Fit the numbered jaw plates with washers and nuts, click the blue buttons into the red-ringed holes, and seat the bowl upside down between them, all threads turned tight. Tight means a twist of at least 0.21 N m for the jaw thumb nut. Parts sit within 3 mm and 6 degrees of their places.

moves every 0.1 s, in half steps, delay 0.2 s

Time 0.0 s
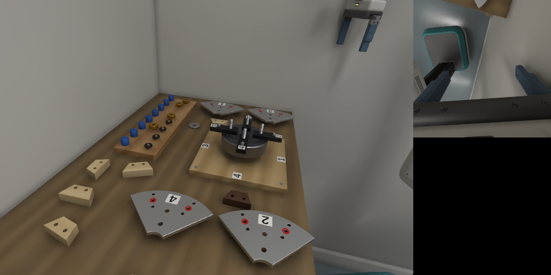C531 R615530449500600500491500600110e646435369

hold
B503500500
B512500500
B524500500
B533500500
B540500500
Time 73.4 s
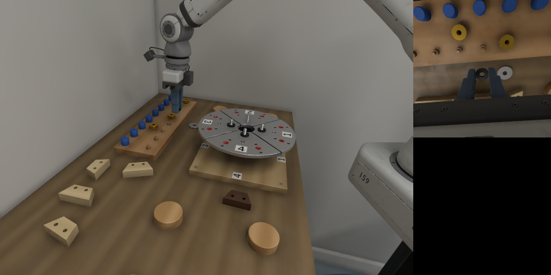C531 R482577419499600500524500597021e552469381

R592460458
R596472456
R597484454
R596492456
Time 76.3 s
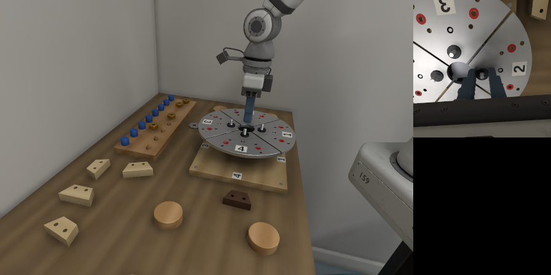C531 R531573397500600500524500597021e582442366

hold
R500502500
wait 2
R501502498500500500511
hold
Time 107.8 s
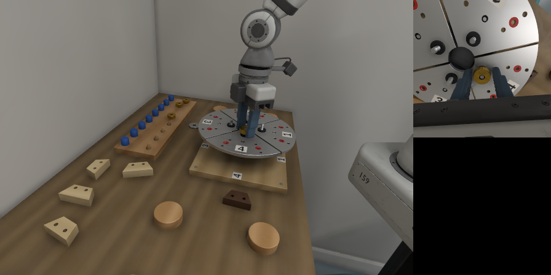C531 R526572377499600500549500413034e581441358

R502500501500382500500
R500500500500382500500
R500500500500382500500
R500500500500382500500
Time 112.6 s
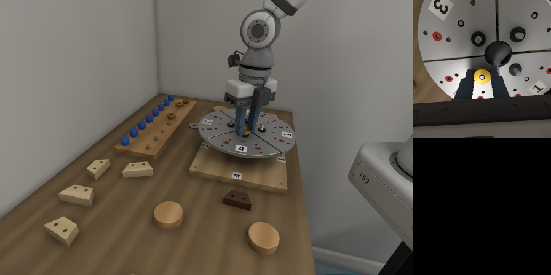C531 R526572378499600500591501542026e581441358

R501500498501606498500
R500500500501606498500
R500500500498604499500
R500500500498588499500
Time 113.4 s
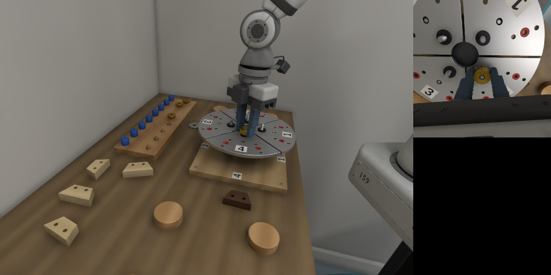C531 R526572377500600500556500417027e580441358

R500498500500512500500
R500498500500508500500
R500500500500508500500
R500500500500506500500
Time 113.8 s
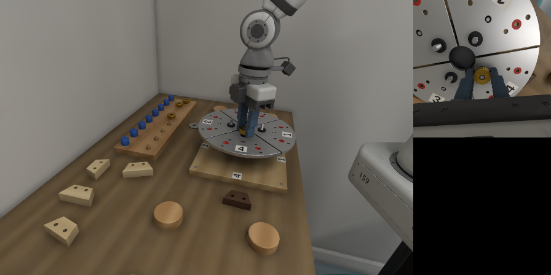C531 R526572378500600500543500410027e580441358

R500500500500506500500
hold
hold
R500500500500502500511
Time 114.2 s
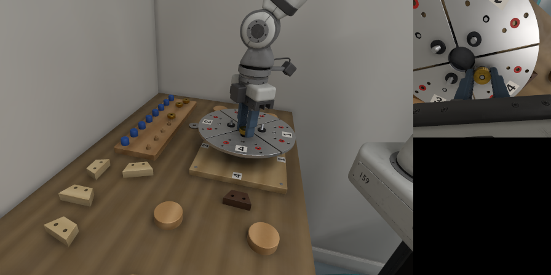C531 R526572378500600500540500408027e580441358

hold
hold
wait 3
R500496500
R500482500
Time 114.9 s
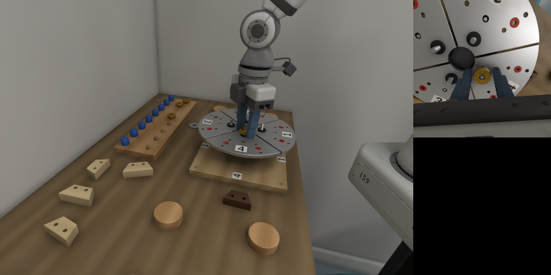C531 R526572378500600500539500408038e580441358

R498468503500496500500
R488466516500482500500
R472472530500464500500
R457486546500442500500
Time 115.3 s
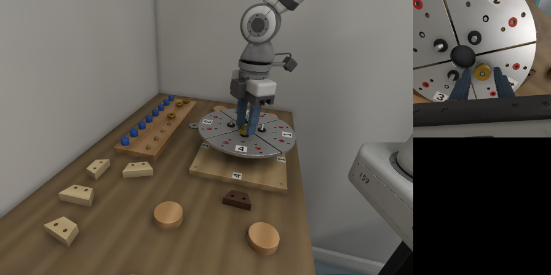C531 R526569378500600500540500409038e583440357

R447496559500426500500
R440502566500418500500
R438502570500414500500
R438504570500414500500
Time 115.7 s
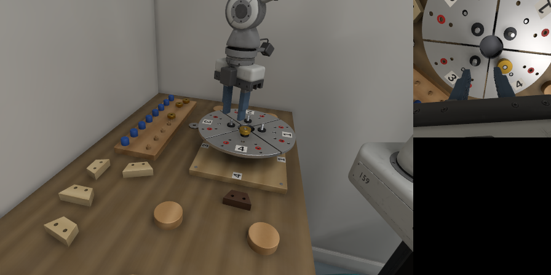C531 R517565387500600500573500432038e579442361

R438506570499414502500
R436512569499414502500
R438516570502414501500
R439522568502412501500
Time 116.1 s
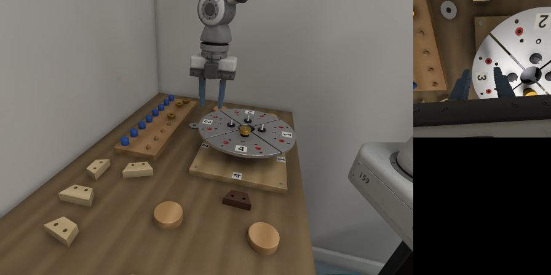C531 R504566402500600499599500490038e569450369

R439528568499412502500
R438532570499414502500
R438534570502414501500
R441534565502418501500
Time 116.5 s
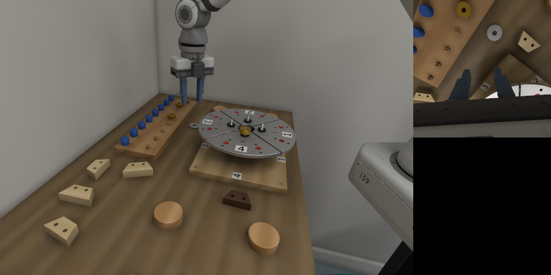C531 R490570417500600499585500553038e557462379

R447534559501426503500
R462538542501446503500
R477538526502466501500
R489526510502484501500
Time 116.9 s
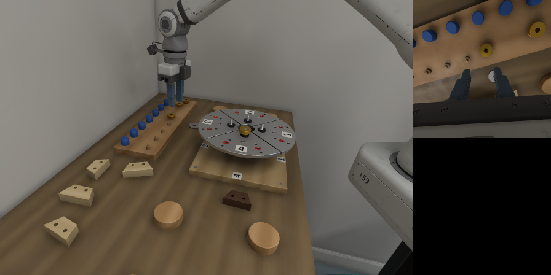C531 R477578431500600499539501592038e548479388

R498514503
R502508501500500500500
hold
hold
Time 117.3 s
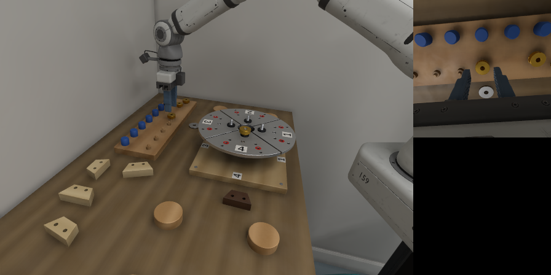C531 R474584435500600500524500597038e545485390

hold
hold
hold
R501512498
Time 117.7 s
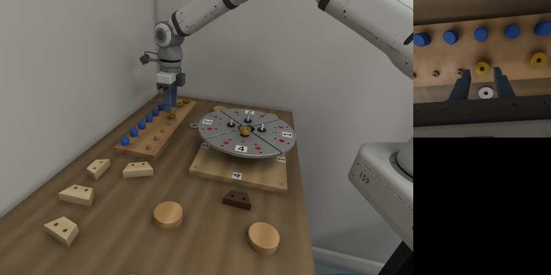C531 R474584435500600500524500597038e544486390

R501524498
R500530500
R500528500
R502520501
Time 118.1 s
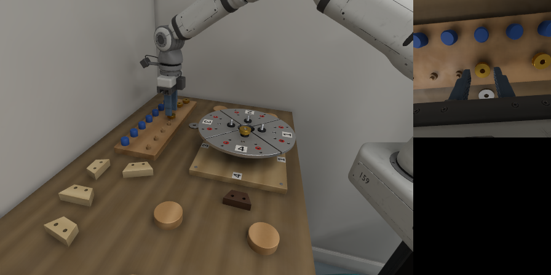C531 R474588435500600500524500597038e544487391

R500510500
R500504500
hold
hold
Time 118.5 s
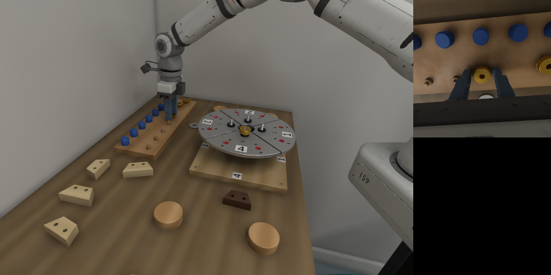C531 R474592435500600500524500597038e543489391

R500498500500500500462
hold
hold
hold
hold
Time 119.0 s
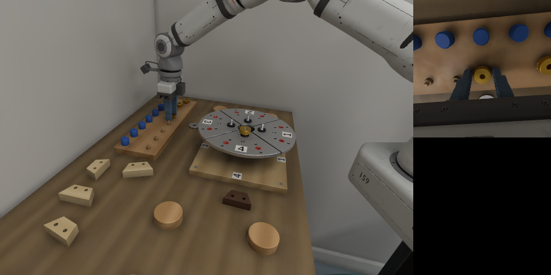C531 R474592435500600500524500597031e543489391

hold
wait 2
R500484500
R504466498
R516446489
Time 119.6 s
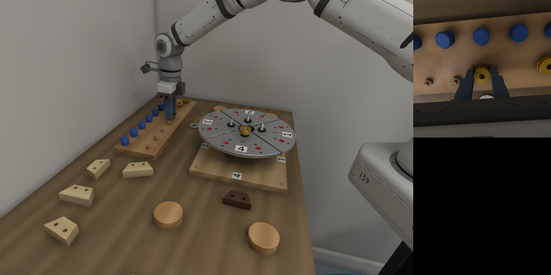C531 R474592435500600500524500597027e543489391

R531436477
R548436461
R565444448
R572448444
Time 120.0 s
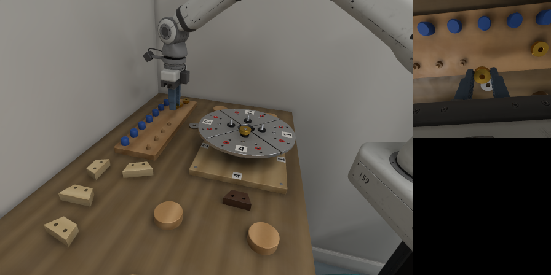C531 R478580431500600500524500597027e547480389

R574448442
R575454440
R577462437
R579472436
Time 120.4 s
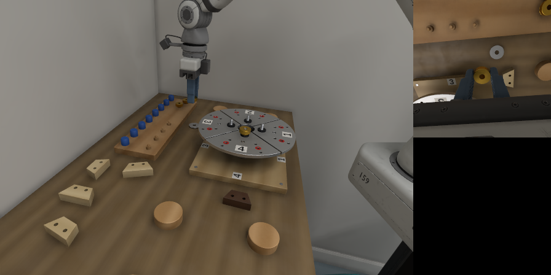C531 R494569419499600500524500597027e559461380

R581480437
R582488436
R583494434
R583498434
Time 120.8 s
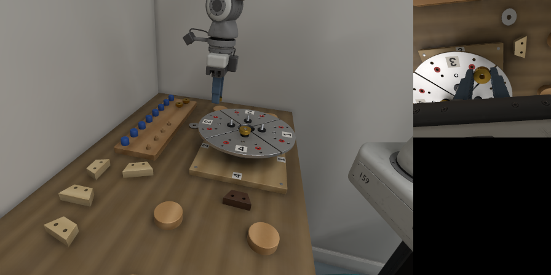C531 R512563406500600500524500597027e573448370

R579498436
R574498442
R564500450
R545510465
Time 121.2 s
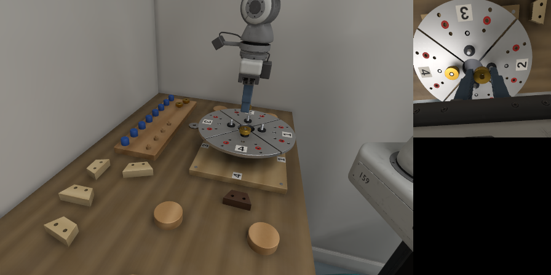C531 R530563391500600500524500597027e586440361

R524518480
R510518492
R504512498
R500506500
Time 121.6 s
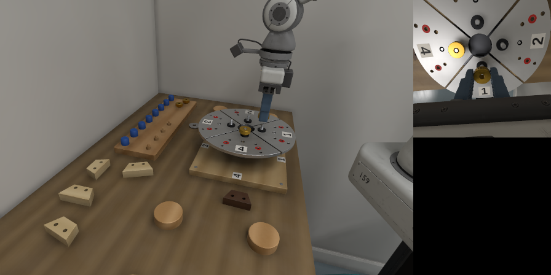C531 R538566385500600500524500597027e592437357

hold
hold
hold
hold
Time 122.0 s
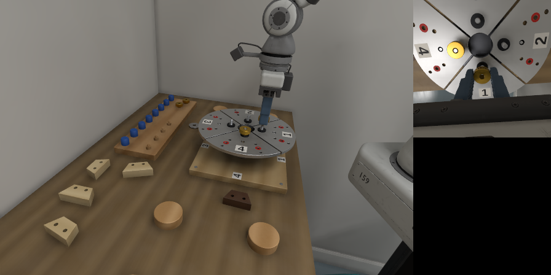C531 R538567385500600500524500597027e591437358

R500502500
R499504502
R500506500
R502508501
R502510501
R500510500
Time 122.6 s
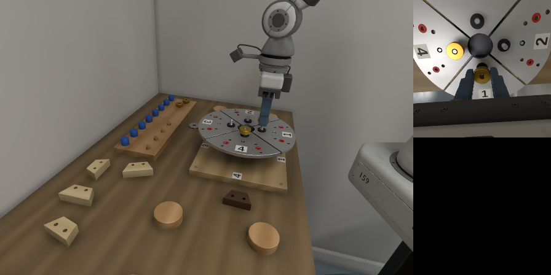C531 R538568385500600500524500597027e591437358

R500510500
R500508500
R500504500
hold
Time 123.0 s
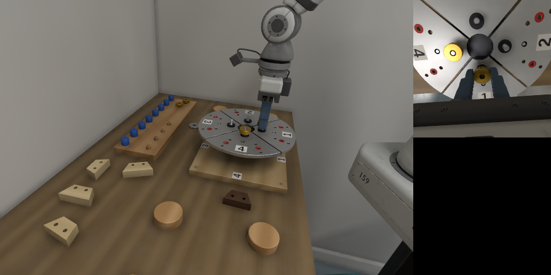C531 R538570385500600500524500597027e589438359

hold
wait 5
R500500500500544500500
R500500500500588500500
R500500500500602500500
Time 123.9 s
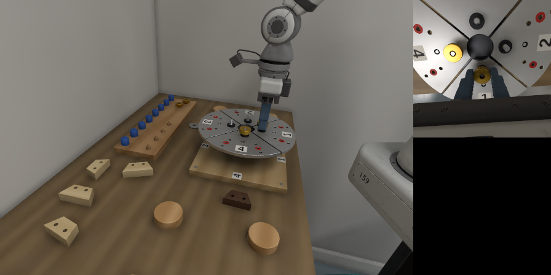C531 R538571385500600500528500596027e588438359

R500500500500602500500
R500500500500604500500
R500500500500604500500
R500500500501604498500
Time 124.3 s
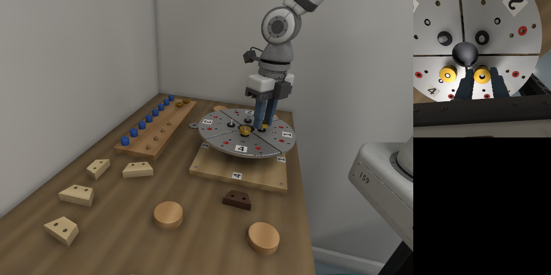C531 R538571385500600500587500550027e588438359

R500500500501604498500
R500500500500604500500
R500500500500604500500
R500500500501604498500
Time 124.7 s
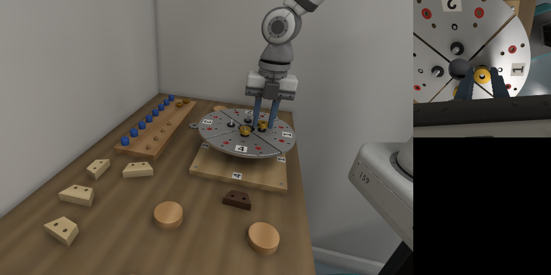C531 R538571385499600500593500464027e588438359

R500500500500604500500
R500500500498604499500
R500500500498604499500
R500500500500604500500
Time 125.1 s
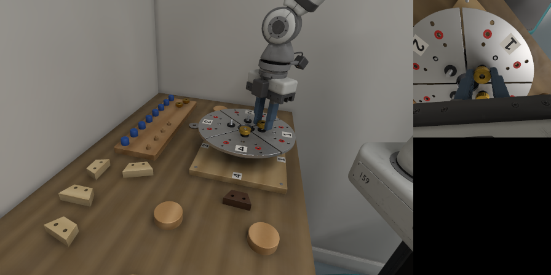C531 R538571385500600500549500413027e588438359

R500500500500596500500
R500500500500560500500
R500500500500522500500
hold
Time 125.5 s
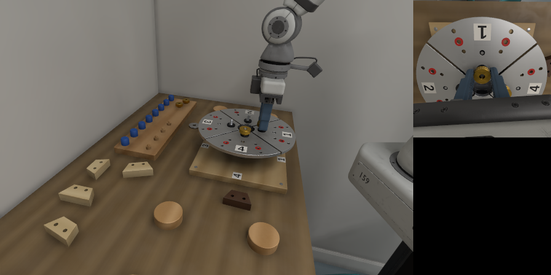C531 R538571385500600500480500402027e588438359

hold
R500500500500494500510
R500500500500480500508
R500500500500442500500
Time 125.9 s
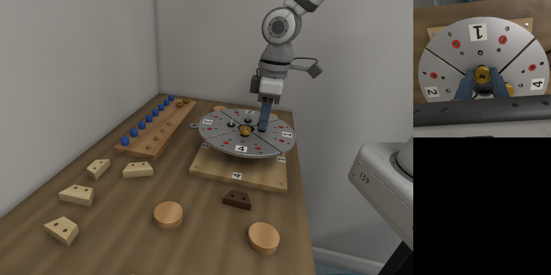C531 R538571385500600500476500403027e588438359

R500500500500402500500
R500500500500386500500
R500500500500384500500
R500498500498382499500
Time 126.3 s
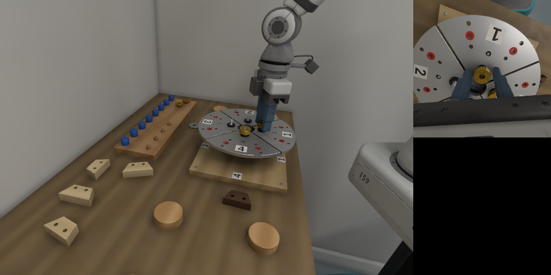C531 R538571385500600500538500408035e588438359

R500498500498382499500
R500500500500382500500
R500500500499382502500
R500500500499384502500
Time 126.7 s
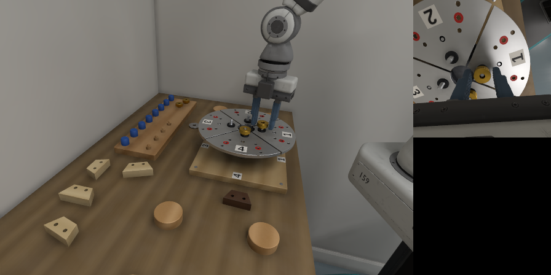C531 R538571385500600500592500461035e588438359

R502500501500384500500
R500500500500382500500
R500500500500382500500
R500500500500382500500
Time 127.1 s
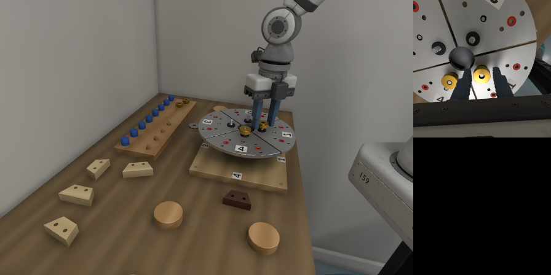C531 R538571385500600500588500547035e588438359

R500500500500382500500
R500500500500384500500
R500500500500384500500
R500500500500382500500
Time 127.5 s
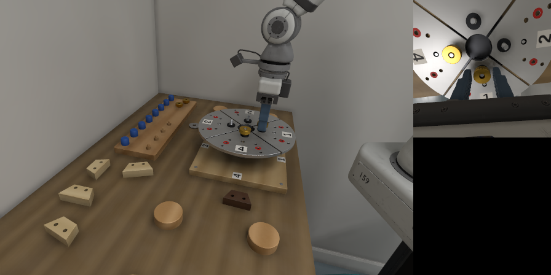C531 R538571385500600500508500600035e588438359

R500498500500382500500
R500498500500382500500
R500500500500382500500
R500500500500384500500
